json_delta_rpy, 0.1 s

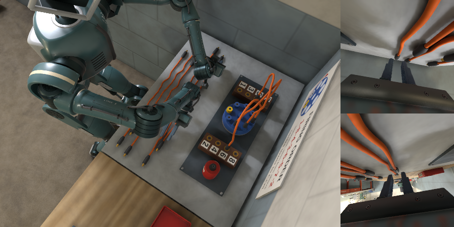R 407 -190 39, -30 -76 -58, 93 -36 -1, 22. L 561 224 39, 29 76 -59, -93 36 1, 22. Base. Camera 481 -600 1139, -6 42 -90, 98 21 3

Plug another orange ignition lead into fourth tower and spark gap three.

{"right": {"position": {"x": -0.9, "y": -4.3, "z": -3.0}}, "left": {"position": {"x": 1.9, "y": 3.8, "z": -3.2}}}
